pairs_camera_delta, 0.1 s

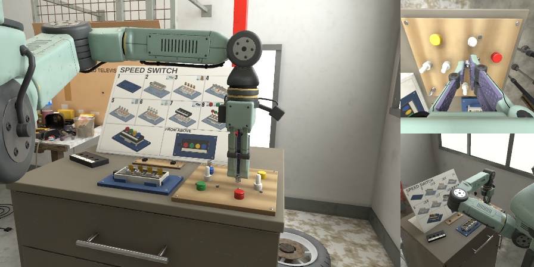R 84 75 615, -2 98 22, -27 21 -94, 9. Base. Camera 246, 1 -98 -22

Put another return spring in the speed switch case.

position x=-24 y=-26 z=-3 grip=-2 | base forward=+0 left=+0 turn_left=+0.0
